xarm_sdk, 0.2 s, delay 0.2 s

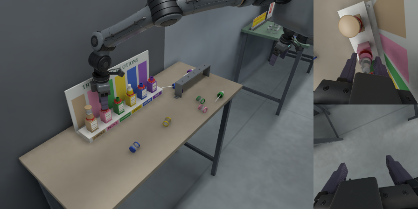R 299 -237 933, 19 -6 -98, 25 -96 11, 94. L 264 791 945, 4 6 -100, 100 -3 4, 42. Base. Camera -647 919 1611, 73 -31 -60, -39 -92 0
right.set_servo_cartesian([299.3, -237.3, 933.0, 173.7, -9.7, 15.9])
right.set_gripper_position(850)
left.set_servo_cartesian([264.0, 791.1, 944.6, 177.9, -3.2, 88.4])
left.set_gripper_position(379)
base.move(0.0, 0.0, 0.0)

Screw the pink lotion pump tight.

right.set_servo_cartesian([299.3, -237.5, 933.0, 173.7, -9.7, 15.9])
left.set_servo_cartesian([265.0, 791.1, 938.8, 180.2, 0.0, 89.8])
left.set_gripper_position(172)
base.move(0.0, 0.1, 0.0)
